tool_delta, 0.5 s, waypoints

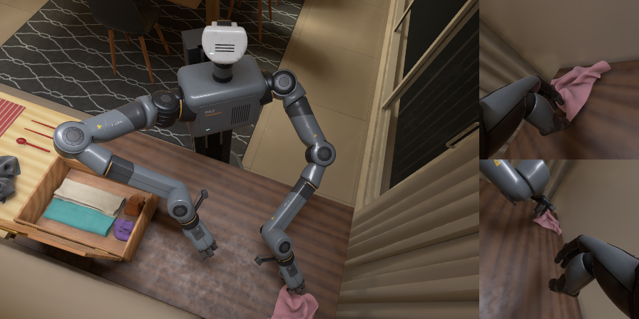R -39 1080 216, 0 100 -1, 61 0 -79, 34, tips 16 22 123, 26 72 124, 6 72 124, -15 72 121. L 270 1200 91, 7 99 -10, -55 12 83, 27, tips 17 -25 124, 25 -68 125, 6 -69 125, -15 -69 121. Base. Camera 2074, 7 89 45, 100 -8 0

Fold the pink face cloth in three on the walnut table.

R500500500500500500499t500500500i500500500m500500500r500500500 L517478546503499496501t500500500i500500500m500499500r500500500 B500500500
